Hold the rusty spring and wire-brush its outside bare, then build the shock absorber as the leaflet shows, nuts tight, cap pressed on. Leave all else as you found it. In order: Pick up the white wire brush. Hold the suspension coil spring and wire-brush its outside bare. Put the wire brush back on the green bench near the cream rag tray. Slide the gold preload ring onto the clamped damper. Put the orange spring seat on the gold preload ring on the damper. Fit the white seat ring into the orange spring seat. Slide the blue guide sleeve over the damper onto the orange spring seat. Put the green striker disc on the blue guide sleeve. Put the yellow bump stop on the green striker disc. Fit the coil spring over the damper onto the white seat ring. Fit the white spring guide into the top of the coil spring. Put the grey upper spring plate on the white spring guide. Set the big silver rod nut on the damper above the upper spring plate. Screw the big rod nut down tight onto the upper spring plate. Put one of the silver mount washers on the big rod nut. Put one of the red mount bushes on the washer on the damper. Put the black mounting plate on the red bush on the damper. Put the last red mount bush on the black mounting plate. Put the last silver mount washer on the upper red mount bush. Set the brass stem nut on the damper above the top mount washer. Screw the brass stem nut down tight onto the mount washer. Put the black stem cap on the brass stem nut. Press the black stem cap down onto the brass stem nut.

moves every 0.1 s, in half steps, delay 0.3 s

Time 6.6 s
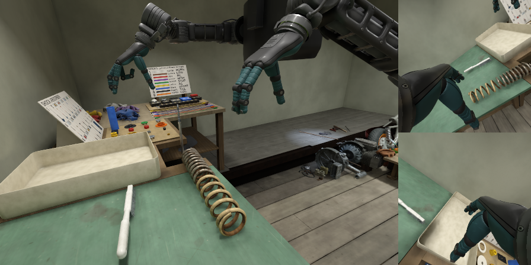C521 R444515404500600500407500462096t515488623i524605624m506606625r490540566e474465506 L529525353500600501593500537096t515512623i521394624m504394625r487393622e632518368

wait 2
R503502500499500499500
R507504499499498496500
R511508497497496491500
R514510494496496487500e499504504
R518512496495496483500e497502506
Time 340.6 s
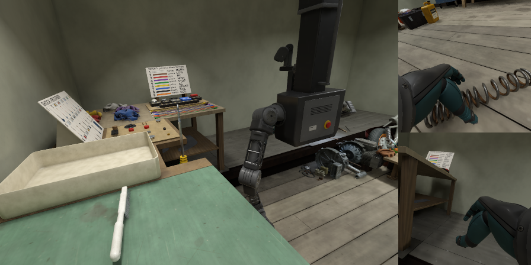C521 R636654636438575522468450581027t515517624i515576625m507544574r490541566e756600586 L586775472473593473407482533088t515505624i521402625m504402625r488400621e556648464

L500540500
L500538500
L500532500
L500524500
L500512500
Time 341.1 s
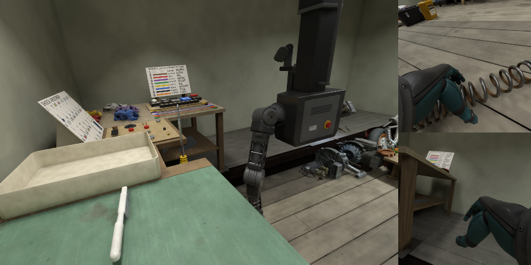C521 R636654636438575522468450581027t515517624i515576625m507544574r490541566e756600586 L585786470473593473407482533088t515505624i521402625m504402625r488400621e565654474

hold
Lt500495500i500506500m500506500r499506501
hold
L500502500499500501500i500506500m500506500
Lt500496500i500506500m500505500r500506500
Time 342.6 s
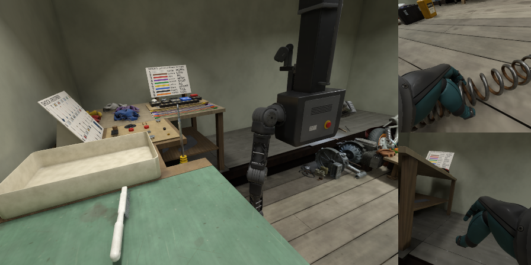C521 R636654636438575522468450581027t515517624i515576625m507544574r490541566e756600586 L586791471473592473407483533059t515492625i521415625m504419625r487415621e569656480

Lt500496500m500505500r500505500
Lt500496500m500505500r500499500
Lt500501500m500505500
Lm500506500
Lm499506499
Lm499507499
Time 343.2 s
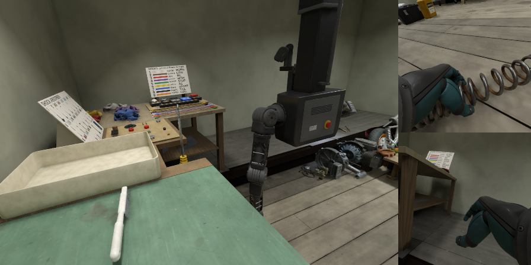C521 R636654636438575522468450581027t515517624i515576625m507544574r490541566e756600586 L586791470473592473407482533051t515487625i521416625m505425626r487419621e569656480

Lm500507499
hold
Lm500507499
Lm500507499
Lm500507499
Lm500507499
Lm500508499
hold
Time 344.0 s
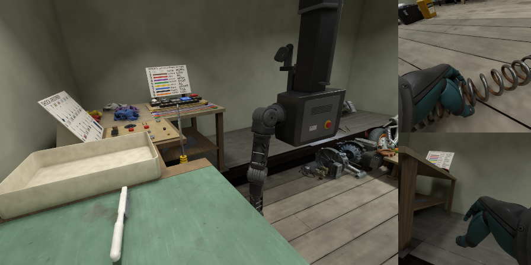C521 R636654636438575522468450581027t515517624i515576625m507544574r490541566e756600586 L586791470473592473407483533050t515489625i521416625m504432627r487419621e569656480

Lt500492499i500504500m500505498r500501500
Lt501474496i500514499m500509496r500503500
Lt503459489i499522497m500513494r500505500
Lt504458487i499524496m500516493r501506500
Lt505460486i498525495m500519493r501508499
L501500504500498500500m501520493
Lt506462486r502509499
Li498517496r502509499
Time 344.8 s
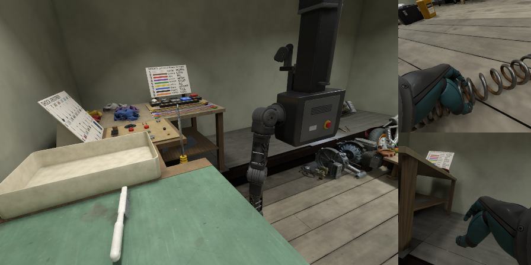C521 R635654636437575522468450581027t515517624i515576625m507544574r490541566e756600586 L585791470473593473408483534036t514480623i523424625m504433625r487420622e569656480

Lt505461486m501516495
hold
L503496500
L503488500r502510498
L503478500t504463487i497510498r503511498
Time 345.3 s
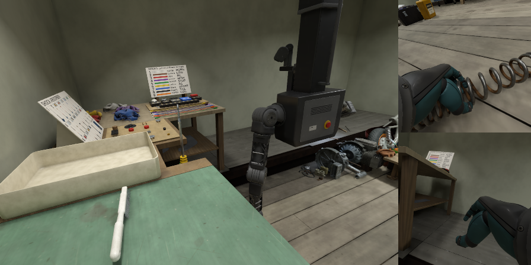C521 R635654636437575522468450581027t515517624i515576625m507544574r490541566e756600586 L585791471473593474407483534032t515479623i523428624m504435625r486420622e569656480

L499468499t502466487i497506499m501517494r504513497
L494458497t502464484i498513496m501518494r504507499
L494450497t501470486i499513496m500512497r505506499
L497444497r505507499
L503434497t502474487i500507499m501513497r504507500
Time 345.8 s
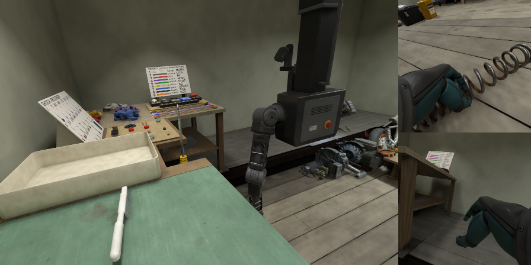C521 R636653636438575522468450581027t515517624i515576625m507544574r490541566e757600586 L586786471473593474407482533006t519464621i521439622m504447621r482413622e563653471

L506440500t502479489i500511496
L506454503t502481490i499514495m502513495
L500470500t503484491i499517493m502512495r504507499
Lt503484491r503507499
L499492501t502483490i499519492
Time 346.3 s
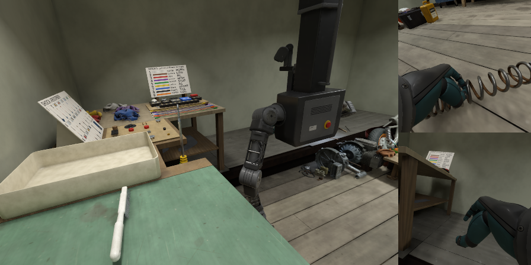C521 R636654636437575522468450581027t515517624i515576625m507544574r490541566e756600586 L586772471473593474407482533000t517447616i522442623m503455623r484420622e553646460

Lt502482489
Lr501506500
R499498499 L500492500t501481489i495517493
R499494499e500492500 L500486500e497492497
R499486499e500486500 L499480499r501506499e497484497
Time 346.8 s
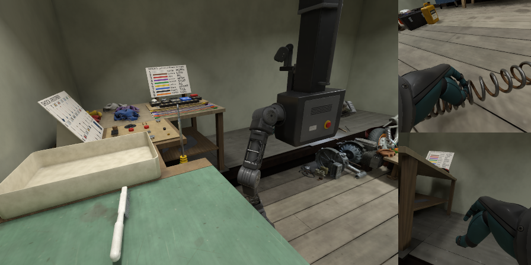C521 R636654636438575522468450581027t515517624i515576625m507544574r490541566e756600586 L586770471473593473407482533000t519447617i525443623m505456624r487423621e552645459

R500480500e500478500 L499472499t501480488i495519492e497476497
R500474500e500472500 L500466500t501480487i495520491e499470499
R499466501e500466500 L500460500e499462499
R497460500e500460500 L500454500e496458499
R499454499e500456500 L500448500e493454496
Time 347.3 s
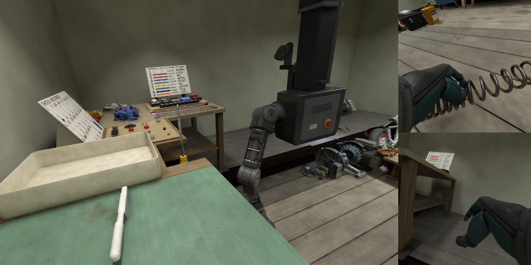C521 R636650636438575522468450581027t515517624i515576625m507544574r490541566e757595586 L585767471473593473407482533000t518447618i522442625m504456624r487424621e552640459

R499448499e503454500 L500440500e490450490
R500454500e500456500 L500446500e493454493
R500462500e500460500 L500454500e497458497
R500464500e500462500 L500456500e497460500
R499460499e500462500 L501454501e496458499
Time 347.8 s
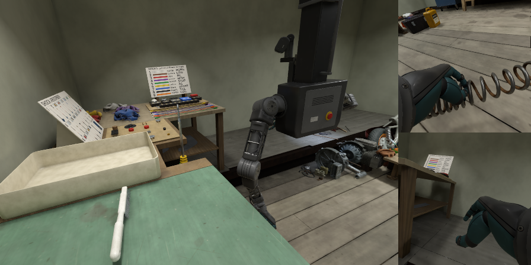C521 R636637636437575522468450581027t515517624i515576625m507544574r490541566e757583586 L586754471473593473407483533000t519447618i526445624m505458624r488424621e551629458

R499458499e500460500 L500452500e496456496
R499462499e500460500 L499454499e497458497
R500462500e500460500 L499454499e497456497
R500462500e500460500 L500454500e499458499
R500462500e500460500 L501454501e499458499
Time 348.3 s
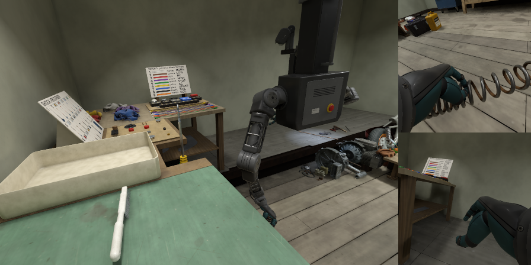C521 R636627636438575522468450581027t515517624i515576625m507544574r490541566e757573586 L586744471473593473407483533000t519447618i526445624m505458624r488424621e551618458

R497458500e500460500 L500452500e496456499
R497458500e500460500 L500452500e496456499
R499460499e500460500 L500454500e497456497
R499464499e500460500 L500454500e497458497
R500462500e500460500 L500454500e497458497
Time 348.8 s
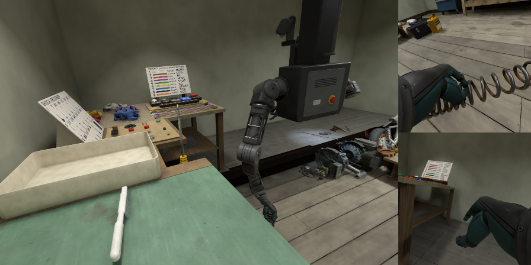C521 R636617636438575522468450581027t515517624i515576625m507544574r490541566e757564586 L586734471473593473407483533000t519447618i526445624m505458624r488424621e551609458

R500460500e500460500 L500454500e497458497
R499460499e500460500 L500454500e497458497
R499462499e500462500 L500454500e497458497
R499462499e500462500 L500454500e496458499
R500460500e500460500 L500452500e494456497
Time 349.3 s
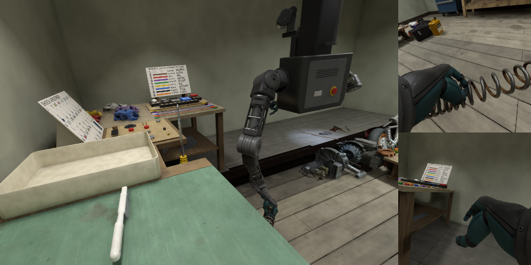C521 R636605636438575522468450581027t515517624i515576625m507544574r490541566e757551586 L586722471473593473407483533000t519447618i526445624m505458624r488424621e551596458

R500460500e500460500 L500452500e497456497
R500458500e500460500 L500452500e497456497
R499460499e500460500 L500454500e497458497
R499464499e499462501 L500456500e497458500
R497460500e500460500 L500452500e496456499
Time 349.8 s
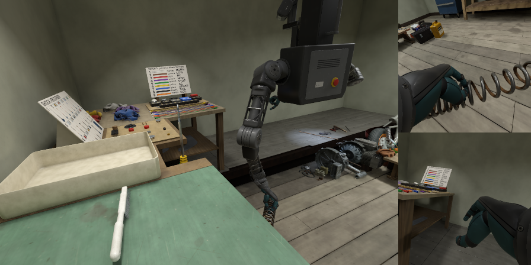C521 R636594636438575522468450581027t515517624i515576625m507544574r490541566e757540586 L586711471473593473407483533000t519447618i526445624m505458624r488424621e551585458

R499458501e500458500 L500450500e497454497
R500456500e500456500 L499450499e497454497
R500458497e500458500 L500452500e497454497
R499460499e500460500 L500452500e497456497
R500460500e500460500 L500452500e497456497
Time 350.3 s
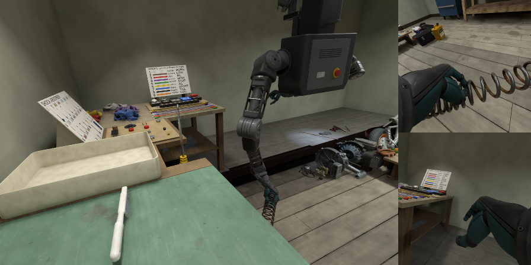C521 R636583636438575522468450581027t515517624i515576625m507544574r490541566e757529586 L586700471473593473407482533000t519447618i526445624m505458624r488424621e551574458

R500460500e500458500 L500452500e496456499
R499460499e500458500 L500452500e496456499
R497462500e499460501 L500454500e499458499
R499466501e499462501 L500460500e501460501
R500472500e499468499 L500466500e504466504
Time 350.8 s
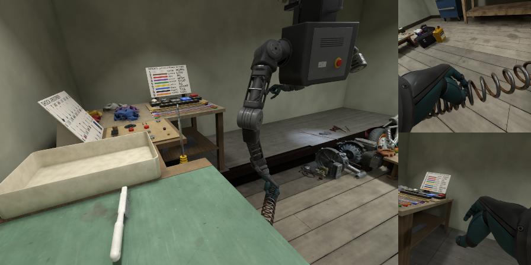C521 R636573636438575522468450581027t515517624i515576625m507544574r490541566e757520586 L586690471473593473407483533000t519447618i526445624m505458624r488424621e551565458

R500480497e499478499 L500472503e501474501
R499488499e500488500 L499480501e501488501
Le499496501
hold
hold
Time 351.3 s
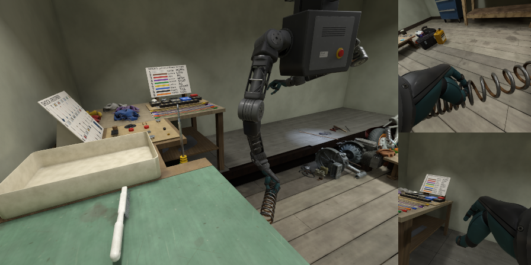C521 R636565636438575522468450581027t515517624i515576625m507544574r490541566e756511586 L586681471473593473407483533000t519447618i526445624m505458624r488424621e552556459

hold
hold
B500500502
B500501506
B500503513
B500504520
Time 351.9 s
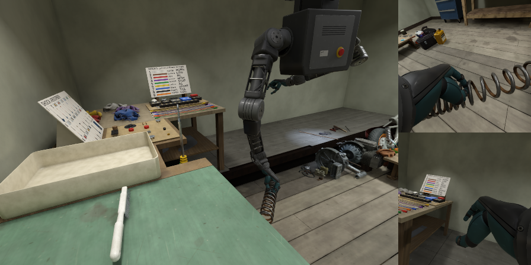C521 R636564636438575522468450581027t515517624i515576625m507544574r490541566e756510586 L585681471473592473407483533000t519447618i526445624m505458624r488424621e553555459

B500505527
B500507533
B500508539
B501509545
B501511551
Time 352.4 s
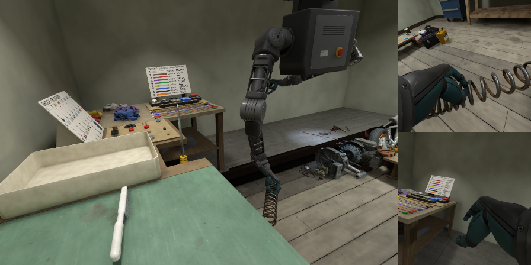C521 R625564635436575517463450578027t515517624i515576625m507544574r490541566e747510594 L586681466475592471405483526000t519447618i526445624m505458624r488424621e555555451

B501513556
L500492497 B503514561
B504515566
B504516570
B506517574
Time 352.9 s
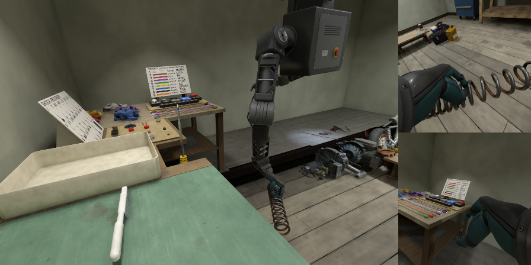C521 R595564627434575505449450570027t515517624i515576625m507544574r490541566e722510611 L589681455481593467402483508000t519447618i526445624m505458624r488424621e561555433

B508518577
B508519579
B510519581
B512518583
B513518584
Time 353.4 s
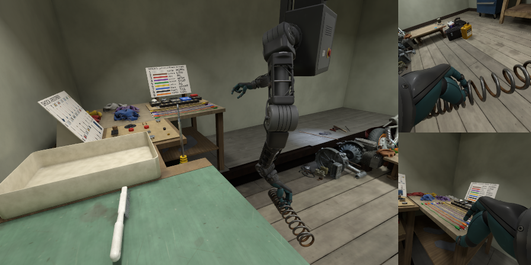C521 R553564609435575487431450553027t515517624i515576625m507544574r490541566e678510628 L595681441491593463403483481000t519447618i526445624m505458624r488424621e574555412

B514518584
B515517584
B516515584
B517514583
B517512581
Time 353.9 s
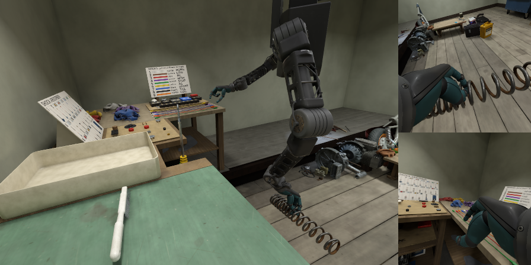C521 R512564576443575467418450529027t515517624i515576625m507544574r490541566e624510634 L604681430502593462414483452000t519447618i526445624m505458624r488424621e593555396

B517511578
B517509575
B516507572
B515507568
B514505564
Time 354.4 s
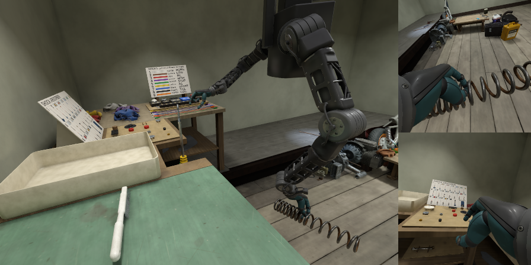C521 R481564537455575451413450503027t515517624i515576625m507544574r490541566e571510627 L613681426514593465433483428000t519447618i526445624m505458624r488424621e612555391

B513503559
B511503554
B510503549
B509501543
B508500537
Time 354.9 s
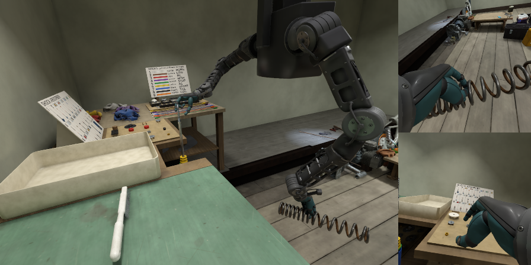C521 R466564506467575443415450484027t515517624i515576625m507544574r490541566e538510616 L620681427521593469451482415000t519447618i526445624m505458624r488424621e625555392

B506501530
B505501524
B503500517
B502500510
hold
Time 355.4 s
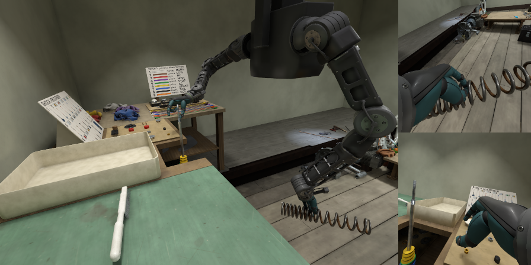C521 R460564483477575438419450470027t515517624i515576625m507544574r490541566e513510602 L625681430526593473465483408000t519447618i526445624m505458624r488424621e636555397

hold
hold
hold
hold
L493486496500496500500
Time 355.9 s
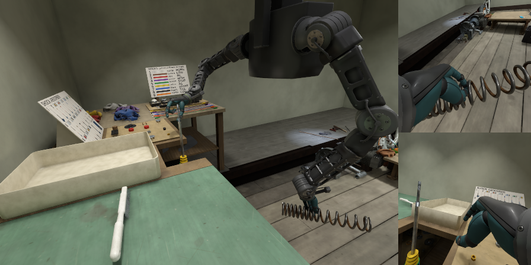C521 R460564479479575437419450468027t515517624i515576625m507544574r490541566e510510601 L626681430527593473468483407000t519447618i526445624m505458624r488424621e638555397

L487478490500492500500
L478464477499484499500
L466454469497476497500
L457444461499468499500
L450436457499466499500
L448432456497464497500
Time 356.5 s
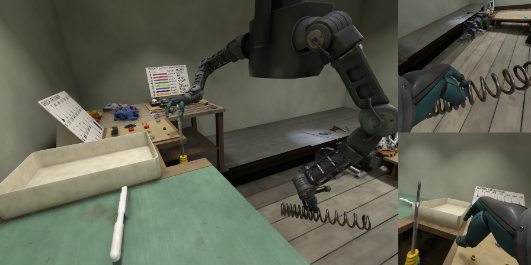C521 R460564480479575437419450468027t515517624i515576625m507544574r490541566e510510601 L622676427529592475476482405000t519447618i526445624m505458624r488424621e640552393

L448434456496464499500
L450434457497464500500
L450434457499464499500
L450434454497464497500
L448434453496464499500
